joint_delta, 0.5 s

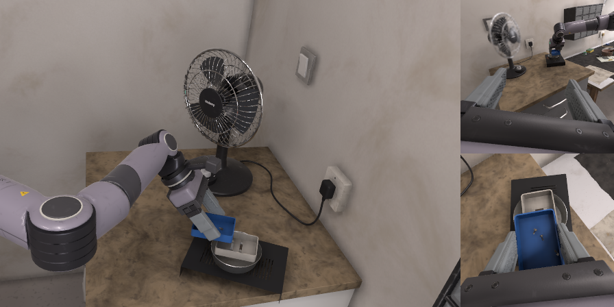R joints 36 92 -38 106 -129 84 86, 395 -621 112, 23 -60 -77, -93 -37 1, 63. L joints 31 28 -20 143 -107 58 -19, 332 25 270, 28 -96 -7, -92 -25 -31, 94. Torso joints 390. Camera -234 -912 692, 79 35 -50, 47 -87 13

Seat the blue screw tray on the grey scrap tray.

R496500497468499482488491
